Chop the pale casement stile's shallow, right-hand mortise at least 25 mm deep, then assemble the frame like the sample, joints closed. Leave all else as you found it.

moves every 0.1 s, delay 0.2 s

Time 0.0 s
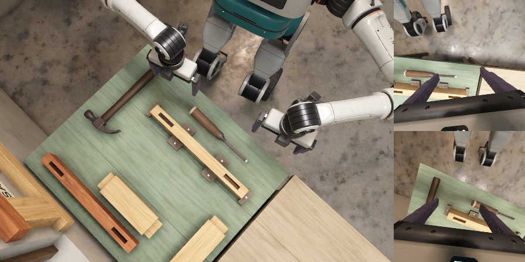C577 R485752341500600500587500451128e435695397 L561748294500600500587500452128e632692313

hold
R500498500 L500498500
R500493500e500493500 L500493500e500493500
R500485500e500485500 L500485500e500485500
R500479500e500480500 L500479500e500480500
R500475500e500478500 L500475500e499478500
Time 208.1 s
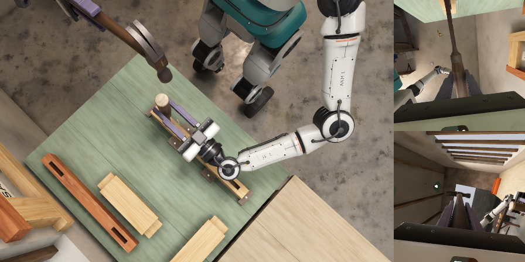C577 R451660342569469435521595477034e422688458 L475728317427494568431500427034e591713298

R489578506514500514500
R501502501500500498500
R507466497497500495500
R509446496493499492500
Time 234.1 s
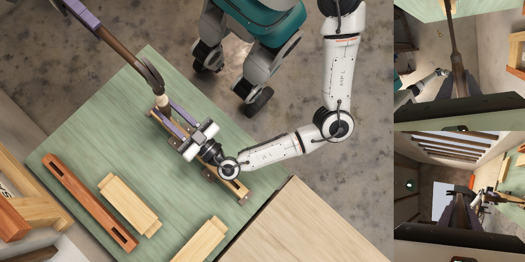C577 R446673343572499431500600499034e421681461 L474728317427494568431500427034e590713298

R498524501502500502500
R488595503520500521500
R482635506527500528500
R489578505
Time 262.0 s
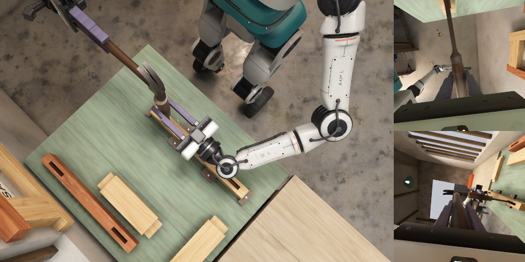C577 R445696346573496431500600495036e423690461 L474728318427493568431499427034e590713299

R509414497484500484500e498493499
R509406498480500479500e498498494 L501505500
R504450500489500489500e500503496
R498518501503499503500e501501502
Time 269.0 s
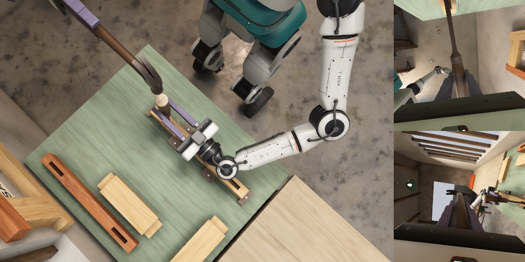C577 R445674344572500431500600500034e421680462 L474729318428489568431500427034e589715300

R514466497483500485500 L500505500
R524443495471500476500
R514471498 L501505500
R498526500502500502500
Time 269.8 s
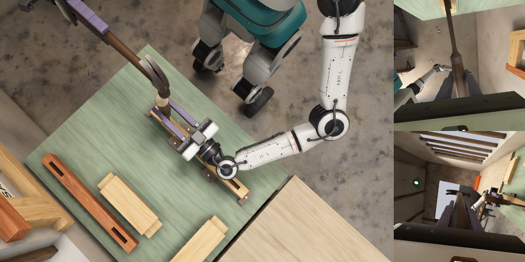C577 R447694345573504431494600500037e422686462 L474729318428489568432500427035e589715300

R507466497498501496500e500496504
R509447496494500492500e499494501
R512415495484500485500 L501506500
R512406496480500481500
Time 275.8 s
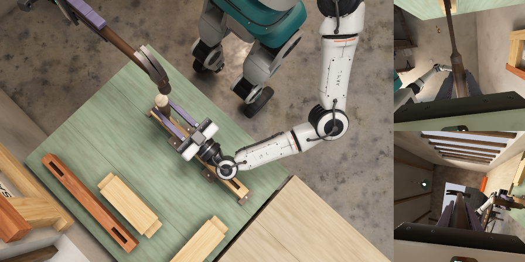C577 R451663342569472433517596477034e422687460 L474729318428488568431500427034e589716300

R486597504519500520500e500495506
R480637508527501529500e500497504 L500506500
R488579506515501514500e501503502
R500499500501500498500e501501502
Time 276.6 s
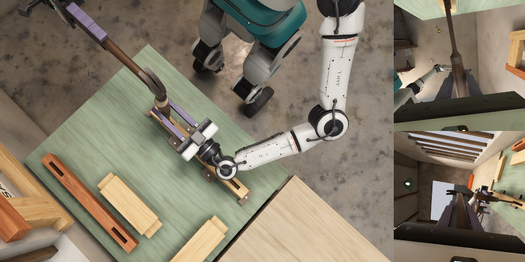C577 R446684343572499431500600499034e422685461 L474729318428488568431500427034e589716300

Re500501499
R499495499e500503498 L500506500
Re500504498 L501506500
Re500504498
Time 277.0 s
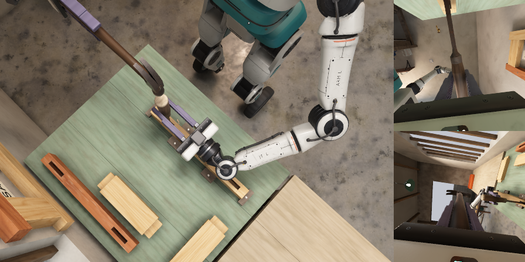C577 R445676343572501431499600501034e421680461 L474729318428488568431500427034e589716300

Re501505501
hold
R503492500495500495500
R512464497482500485500 L501505500
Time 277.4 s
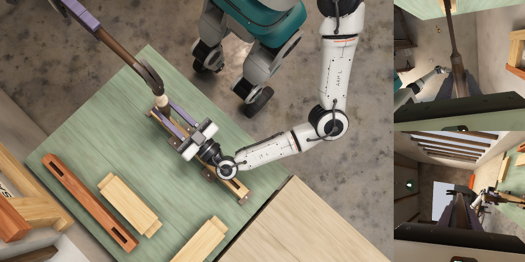C577 R446675343572500431500600500034e421680461 L474729318428488568431500427034e589716300

R519442496472500477500
R511470499483500486500
R499523502502500503500
R486595504520500521500
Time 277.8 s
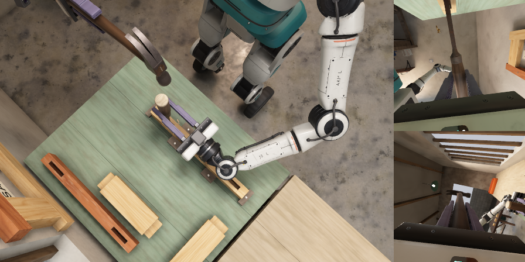C577 R451660342569468435520595475034e422687459 L474729318428488568431500427034e589716300

R481635508528500528500
R489578506515500514500 L500506500
R501501501500500498500
R507466496497500495500
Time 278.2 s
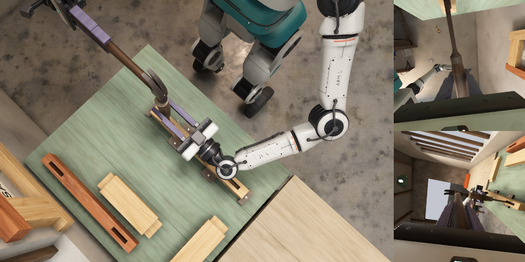C577 R446696344573503431494600499039e422686461 L474729318428488568432500427035e589716300

R509446495493500492500
R511414495484500484500e498493498
R511407496480500479500e499500494 L501505500
R505450498488500489500e500503495
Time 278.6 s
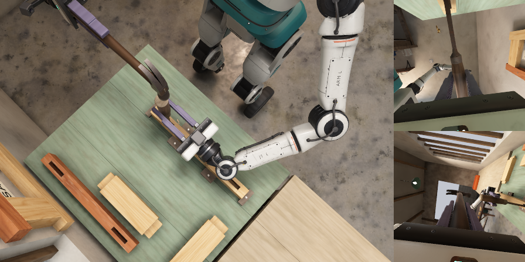C577 R449680343572488432506599489034e423688461 L474729318428488568431500427034e589716300

R497518501503499503500e501501503
R486597504520500520500e500494507 L500506500
R480636508527501528500e500496505
R488578506514500514500e501502502
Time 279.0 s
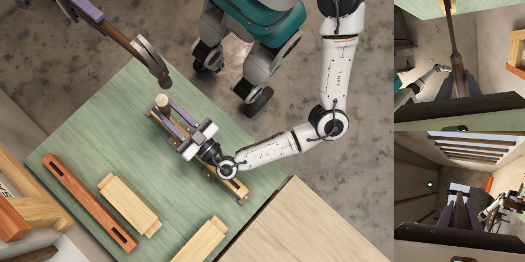C577 R450672343572483433510598485034e422687460 L474729318428488568431500427034e589716300

R500499500501500498500e501502502
R502453495501500497500e497485501
R500430495502500496500e495476499
R499443498e497485498
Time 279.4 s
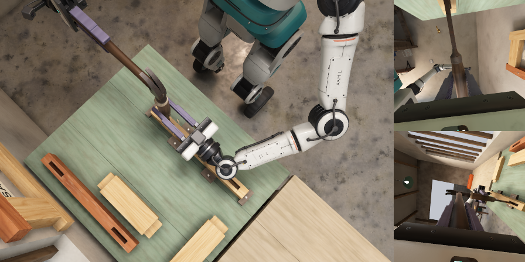C577 R446693344572499431499600498034e423687461 L474729318428489568431500427034e589716300

R499479499499500498500e499496498 L501505500
Re500501499
hold
R501496500
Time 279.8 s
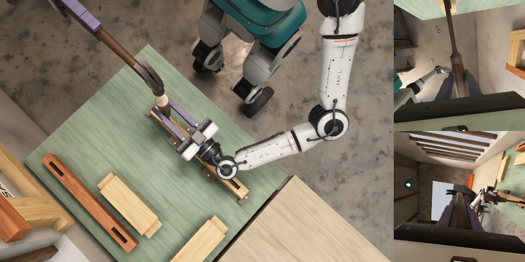C577 R446676343573502431499600501034e421680461 L474729318428488568431500427034e589716300

hold
hold
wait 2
R514464499482500485500
R523438499471501475500
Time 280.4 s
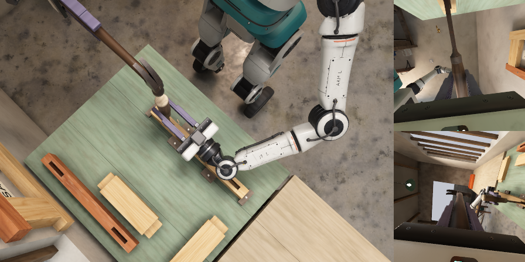C577 R446675343573501431500600500034e421680461 L474729318428488568431500427034e589716300

R513467501482501484500
R498525502502500503500
R486595504519500521500
R481635507527500528500
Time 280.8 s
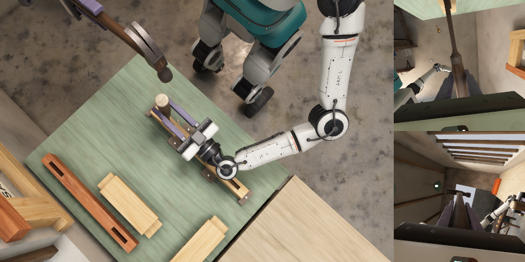C577 R452661343568468434520595476034e423688460 L474729318428488568432500427034e589716300

R489578505515500514500
R501500500500501498500
R507465496497501495500 L500506500
R509446496493500491500
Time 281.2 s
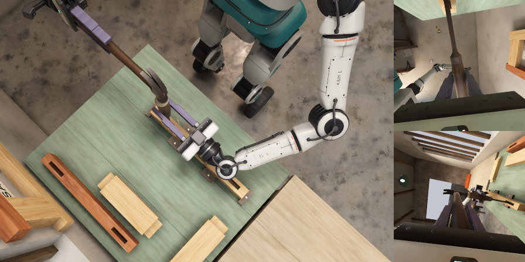C577 R446696345572500431497600496036e423689462 L474729318428489568432500427034e589716300

R512414496485499485500e498494497 L501506500
R512407496481499481500 L501505500
R505450498489500489500
R496519501503500503500
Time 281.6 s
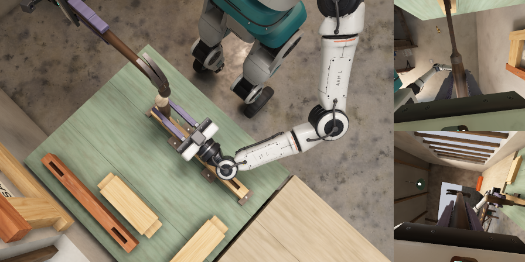C577 R450674344571483432510598486034e423688462 L474729318428488568431500427034e589716300

R486597504520500520500
R480636507527500528500
R488578505514500514500
R500500500501501498500
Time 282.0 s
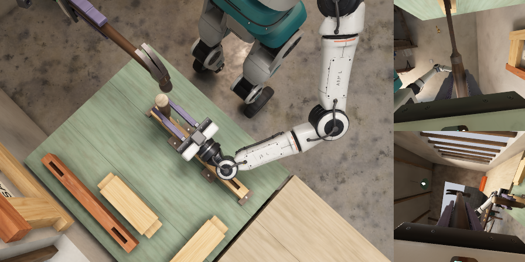C577 R448689344572503431496600499034e422686462 L474729318428488568432500427034e589716300

R502453496501501496500e496480502
R499431495502500496500e494472499
R498442497e496482497
Re499495499
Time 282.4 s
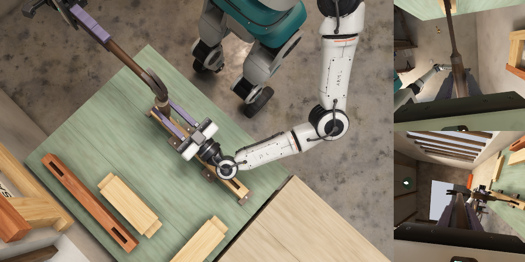C577 R446685344572500431499600499034e422682461 L474729318428489568431500427034e589715300

R499496500
hold
R501495500497500496500
R500497499497500496500
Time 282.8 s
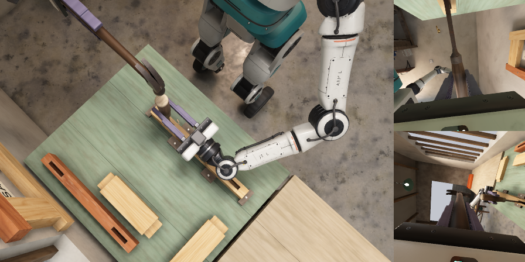C577 R446676344572503431498600502034e421680461 L474729318428489568431500427034e589715300

R506479498489500490500 L500506500
R517447496475500479500
R516451498475500479500 L501505500
R504494500491500493500
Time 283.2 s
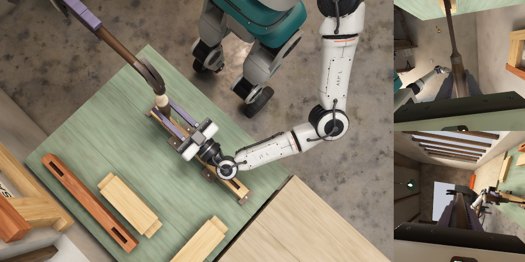C577 R447672343572495431503600496034e422682461 L474729318428489568431500427034e589715300

R492560502511500512500
R483627506527500528500
R483615507523501523500 L500506500
R495527503503500503500
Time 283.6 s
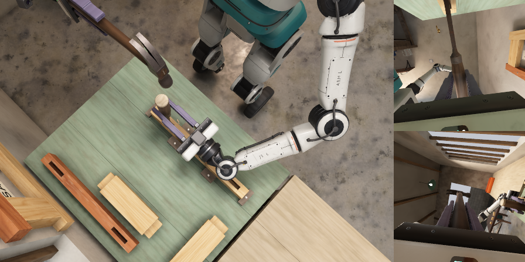C577 R450672343572482432510598485034e423687461 L474729318428488568431500427034e589716300

R504484498500501496500e499493504
R508457495497501494500e497486504 L501505499
R511428495489500488500e498493499
R512404495480500481500e500504494
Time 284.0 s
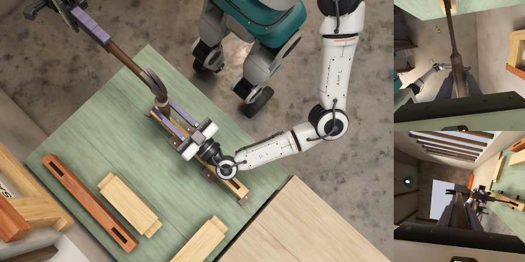C577 R447694345572498431499600496034e423689462 L474729318428488568431500427034e589716300

R508424497483500484500e500506493
R501482501495500495500e500502498
R491559502512500511500e501497507
R482629506526500527500e500495505
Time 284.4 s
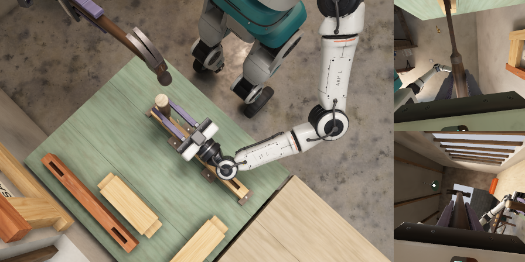C577 R452661343569470434519595476034e422687460 L474729318428488568431500427034e589716300

R483616507523500523500e500498502
R496527503503500503500e501504501 L500506500
R502476497502501498500e499493503
R500437494503501497500e495478499
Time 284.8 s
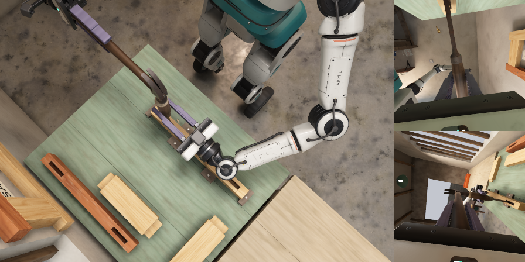C577 R446695345573502432495600498037e422686461 L474729318428489568431500427035e588716300

R499431495501500496500e495477497
R499462498500500498500e498489498
Re500500499 L500505500
hold
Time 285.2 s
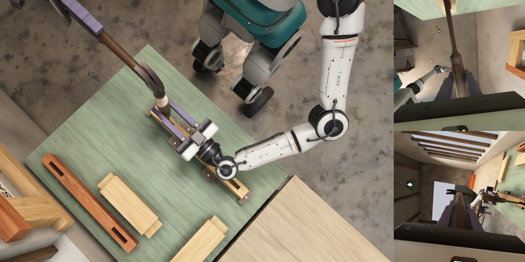C577 R446677343572499431501600499034e421681461 L474729318428488568431500427034e588716300

R500496500 L501506500
R507478499489500490500
R519446497475500479500 L501505500
R518450499475500480500
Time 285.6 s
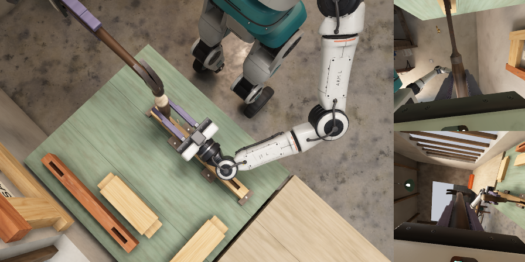C577 R446675343572501431499600501034e421680461 L474729318428488568431500427034e588716300

R506494501492500493500
R492560502512500512500
R481627506526500528500
R481615507522500523500
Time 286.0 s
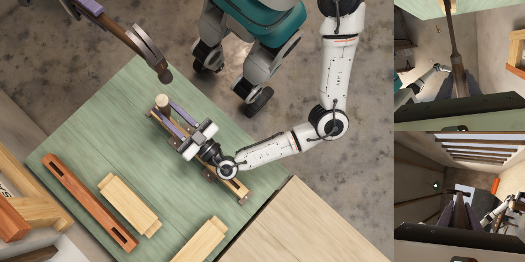C577 R452663343569471434518596478034e423688460 L474729318428488568432500427034e589716300

R495527503503500503500 L500506500
R505483498500501497500
R509457496497501495500e497486504
R512428495489500488500e497489500
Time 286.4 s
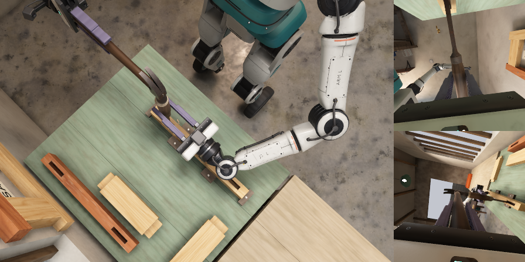C577 R446695345573499431497600496035e423689461 L474729318428489568432500427034e588715300

R513404495481500480500e499501494
R509425497483500483500e500506493 L501505500
R501482501494499495500e501505498
R490559502511500512500e501498506 L500506500
